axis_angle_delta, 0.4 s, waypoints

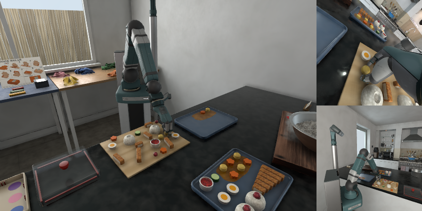R 535 214 24, -1 4 -100, 94 33 0, 22, tips 15 20 125, 15 72 126, 6 43 74. Base. Camera 1297 139 523, -91 4 -42, 5 100 -1

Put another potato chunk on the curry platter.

position: 0.0 0.0 0.0; gripper: 1.2; thumb: 0.0 0.7 0.0; index: 0.0 -0.6 0.0; middle: 0.0 0.0 0.0
base: 0.0 0.0 0.0
